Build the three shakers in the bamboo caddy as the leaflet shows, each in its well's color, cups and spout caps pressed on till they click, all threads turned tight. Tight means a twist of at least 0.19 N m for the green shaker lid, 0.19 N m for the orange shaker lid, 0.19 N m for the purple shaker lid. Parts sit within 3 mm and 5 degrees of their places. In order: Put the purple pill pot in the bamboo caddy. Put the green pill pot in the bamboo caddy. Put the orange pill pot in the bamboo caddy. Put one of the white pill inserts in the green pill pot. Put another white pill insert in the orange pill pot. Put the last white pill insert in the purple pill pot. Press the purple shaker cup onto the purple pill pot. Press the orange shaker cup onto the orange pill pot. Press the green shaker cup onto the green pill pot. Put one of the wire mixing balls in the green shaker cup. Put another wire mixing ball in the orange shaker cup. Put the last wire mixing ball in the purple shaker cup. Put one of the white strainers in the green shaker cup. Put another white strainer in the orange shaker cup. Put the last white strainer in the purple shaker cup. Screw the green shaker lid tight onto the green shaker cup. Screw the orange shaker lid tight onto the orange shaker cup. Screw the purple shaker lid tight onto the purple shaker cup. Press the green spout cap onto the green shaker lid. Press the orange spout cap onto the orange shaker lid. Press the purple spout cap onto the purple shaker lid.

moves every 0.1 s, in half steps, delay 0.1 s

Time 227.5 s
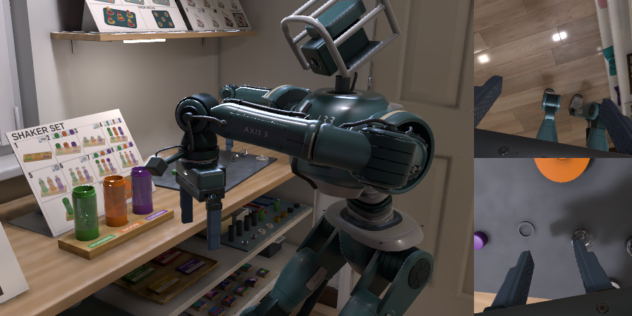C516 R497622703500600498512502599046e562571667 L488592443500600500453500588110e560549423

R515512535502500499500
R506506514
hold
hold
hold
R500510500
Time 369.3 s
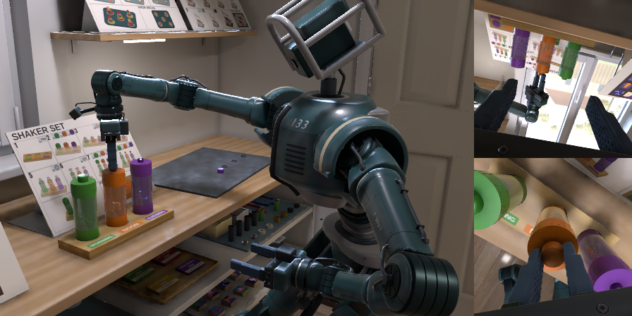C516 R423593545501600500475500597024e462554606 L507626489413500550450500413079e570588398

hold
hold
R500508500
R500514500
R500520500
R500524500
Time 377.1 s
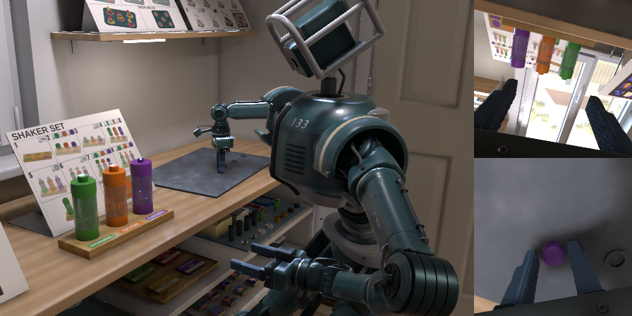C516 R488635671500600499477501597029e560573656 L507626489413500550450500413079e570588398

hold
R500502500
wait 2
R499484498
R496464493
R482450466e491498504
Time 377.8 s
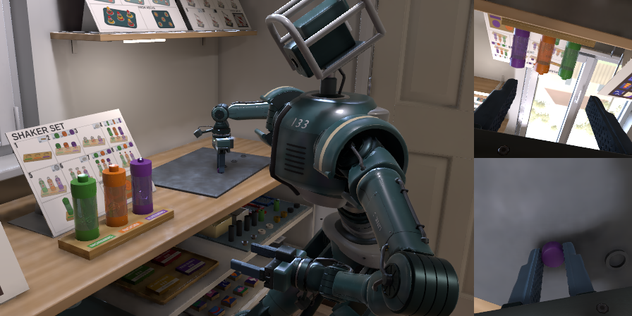C516 R488634671500600500477500597024e561573656 L507626489413500550450500413079e570588398

R468446435e475500508
R458448418
R455452413
R455458413
R456460411
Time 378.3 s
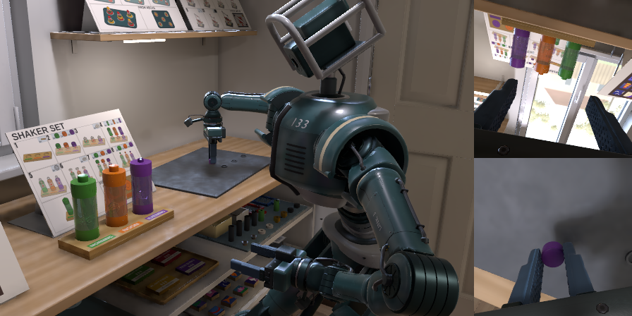C516 R478619653500600500477500597024e551571659 L507626489413500550450500413079e570588398

R457462409e433496511
R456462411e423498508
R454460411
R454460411
R457460409
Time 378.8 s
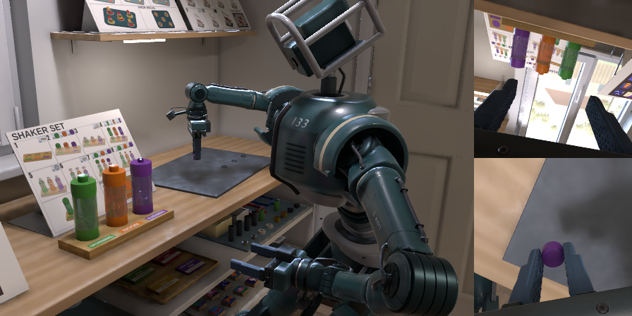C516 R467609629500600500477500597024e530569660 L507626489413500550450500413079e569588398

R457460409
R454460411
R454462411
R456462411
R456460411
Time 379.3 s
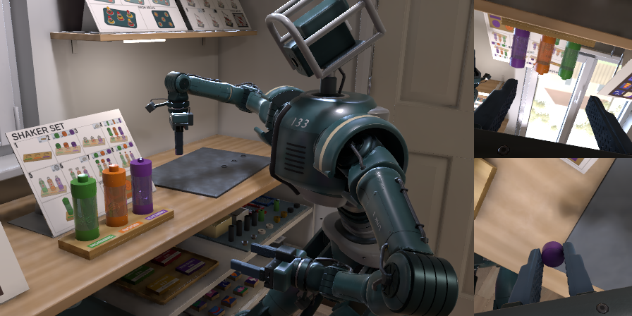C516 R455598605500600500477500597024e504563654 L507626489413500550450500413079e569588398

R456460411
R454460411500500500500
R454460411
R454464411
R455472409e431472425
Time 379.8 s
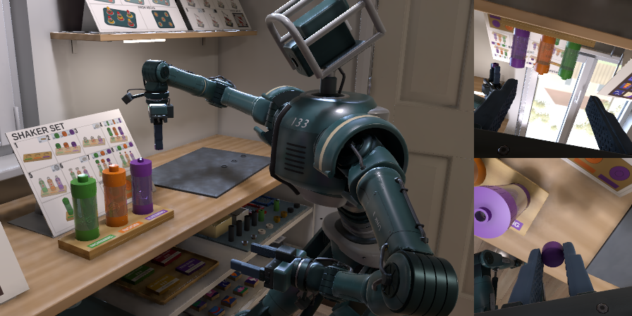C516 R443587581501600500477500597024e481556637 L507626489413500550450500413079e569588398

R455482413e443474428
R470506444e467488456
R487526478
R499526498
hold
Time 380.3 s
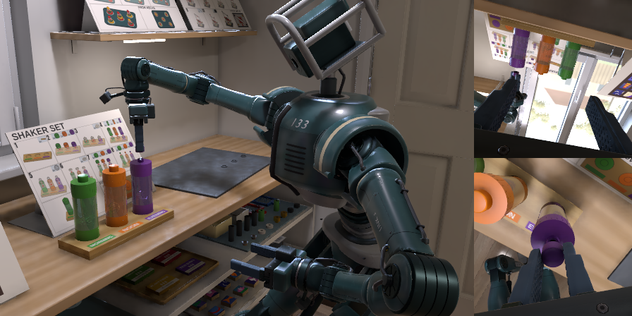C516 R436588566500600500477500597024e473554627 L507626489413500550450500413079e570588398

hold
hold
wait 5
R502504501
R502508501
R500512500
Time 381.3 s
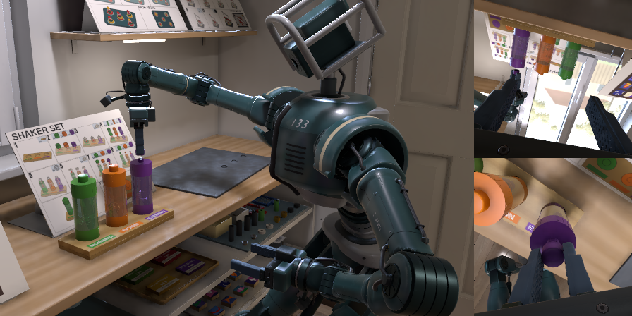C516 R436589566500600500477500597024e473555628 L507626489413500550450500413079e570588398

R500514500
R500514500
R499512502
R499510502
R500510500
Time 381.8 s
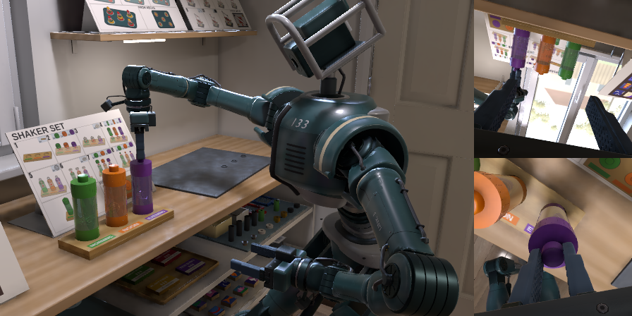C516 R436592566500600500477500597024e473556628 L507626489413500550450500413079e570588398

R500508500
hold
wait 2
R500506500
R500514500
R500518500
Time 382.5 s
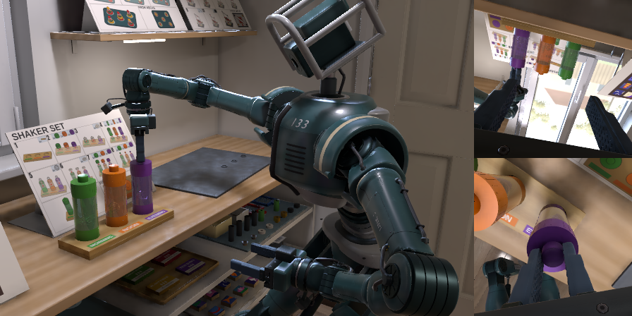C516 R436593566500600500477500597024e474556628 L507626489413500550450500413079e570588398

R500522500
R500522500
hold
R499512502
R499504502
